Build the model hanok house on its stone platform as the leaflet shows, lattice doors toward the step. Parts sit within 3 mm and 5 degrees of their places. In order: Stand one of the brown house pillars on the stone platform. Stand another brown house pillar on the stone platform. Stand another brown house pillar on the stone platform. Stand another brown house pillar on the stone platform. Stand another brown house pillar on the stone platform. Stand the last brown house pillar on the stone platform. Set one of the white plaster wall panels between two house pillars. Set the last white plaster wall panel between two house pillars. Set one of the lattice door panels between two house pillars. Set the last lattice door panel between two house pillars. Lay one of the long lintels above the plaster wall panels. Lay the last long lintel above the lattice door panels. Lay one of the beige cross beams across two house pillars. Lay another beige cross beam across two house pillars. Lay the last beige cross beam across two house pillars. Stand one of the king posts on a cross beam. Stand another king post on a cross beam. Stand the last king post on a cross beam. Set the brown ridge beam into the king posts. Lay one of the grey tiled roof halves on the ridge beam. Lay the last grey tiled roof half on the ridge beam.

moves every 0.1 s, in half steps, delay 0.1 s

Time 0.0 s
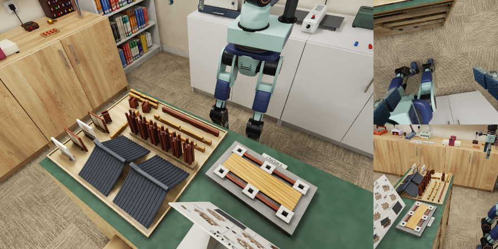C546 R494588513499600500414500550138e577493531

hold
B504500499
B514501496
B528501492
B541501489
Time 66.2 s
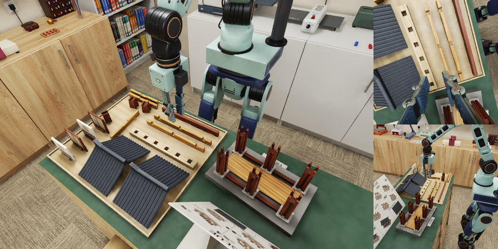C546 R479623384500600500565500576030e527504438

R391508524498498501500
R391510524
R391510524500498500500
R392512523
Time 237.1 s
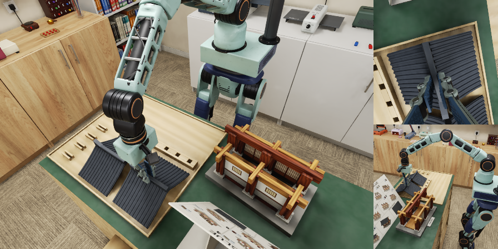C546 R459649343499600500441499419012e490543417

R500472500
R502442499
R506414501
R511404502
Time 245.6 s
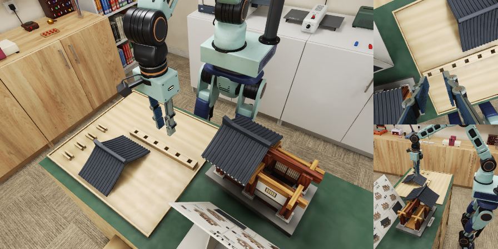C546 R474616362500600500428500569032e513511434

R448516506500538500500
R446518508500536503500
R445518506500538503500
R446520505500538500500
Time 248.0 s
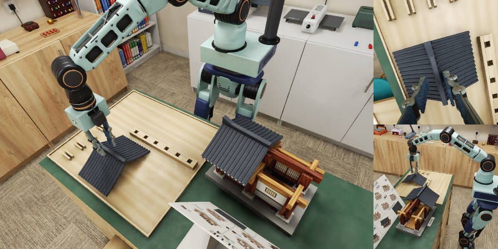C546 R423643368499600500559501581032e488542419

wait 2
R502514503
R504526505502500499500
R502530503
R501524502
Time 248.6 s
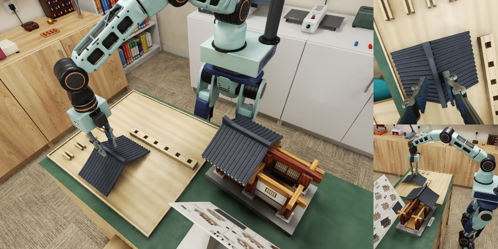C546 R423645369499600500559500581032e488543419

R501514502
hold
hold
R500500500501500502468
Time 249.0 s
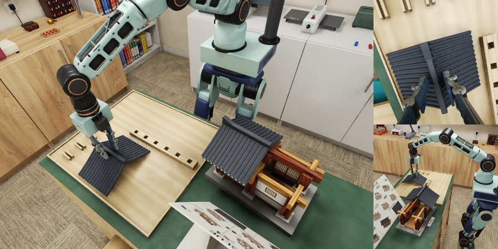C546 R423649369499600500559500581032e487545418

hold
hold
R500500500
hold
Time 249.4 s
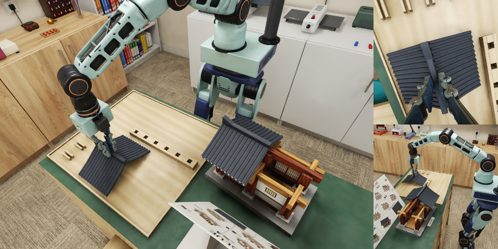C546 R423649369499600501559500581013e488545418

hold
hold
hold
R500470500
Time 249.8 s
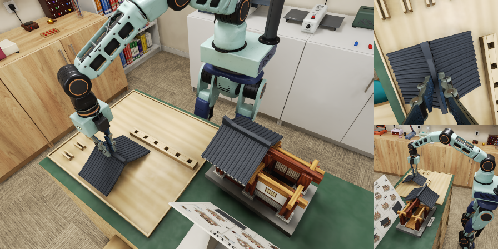C546 R423649369499600501559500581012e488545418

R503438498500496500500
R512414496500490500500
R522408493500482500500
R533414491500472500500
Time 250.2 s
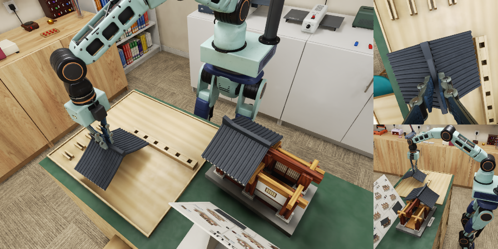C546 R425635369499600501554500584012e490539420

R542424486500464500500
R548434484500462500500
R553442484500462497500
R554450482500460497500
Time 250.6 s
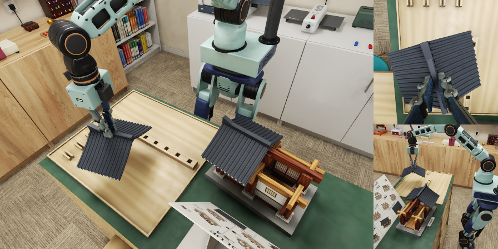C546 R434619366498600500530500595012e497528423

R557456483502462499500
R560458483500462500500
R563460481500462500500
R563466481500462500500
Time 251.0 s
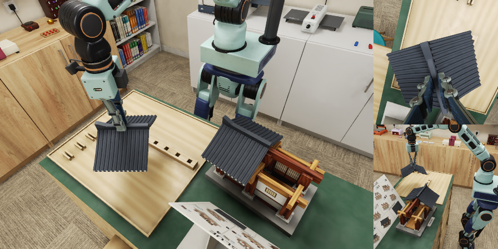C546 R447610362499600500501500600012e503521426

R565470480500462497500
R565472480500462497500
R566474481500462500500
R567476480500462500500
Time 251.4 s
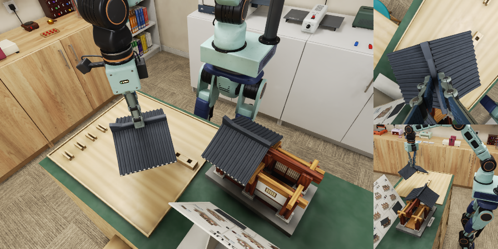C546 R461603358499600500473500596012e510516428

R569476479500462500500
R567480480499462498500
R569482479499462498500
R570484480502462499500
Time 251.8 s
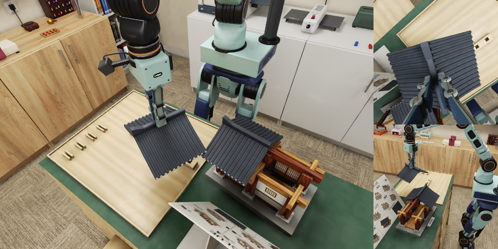C546 R476599354499600499446500584012e516513430

R571486478502462499500
R569488479500462500500
R569490482499464498500
R570490480499462498500
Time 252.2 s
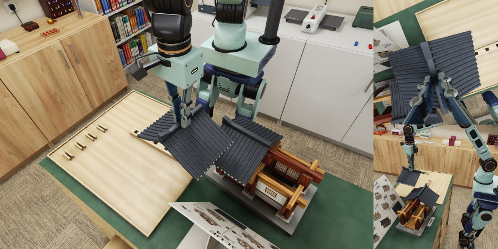C546 R491596349499600500424499565012e520511430

R569492479500462500500
R571494478500462500500
R571496478500462500500
R567498480500462500500
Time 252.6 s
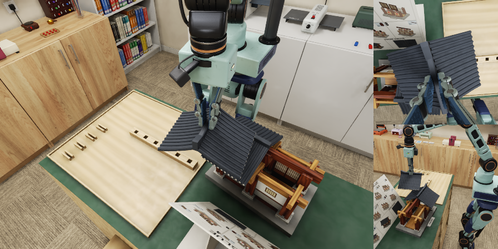C546 R507595344499600500409499541012e524511430

R569498482499462498500
R569500482499462498500
R569500479500462500500
R566502478500464500500
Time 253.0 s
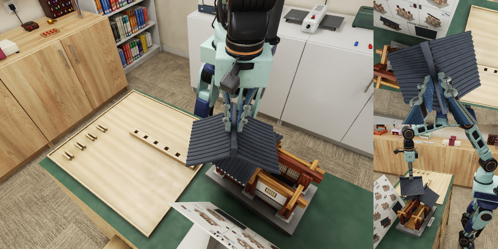C546 R522595340499600499401499513012e528511428

R566504481499462498500
R564508482499462498500
R564508482500462500500
R563510481500462500500
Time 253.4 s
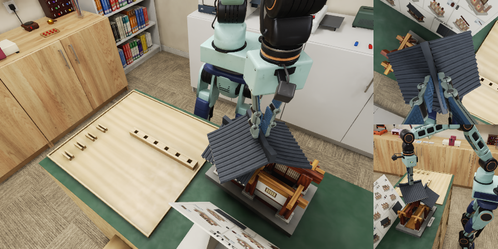C546 R536596336499600499401499484012e532514424

R560512480500462500500
R559514482499462498500
R555516484499462498500
R554518485500462500500
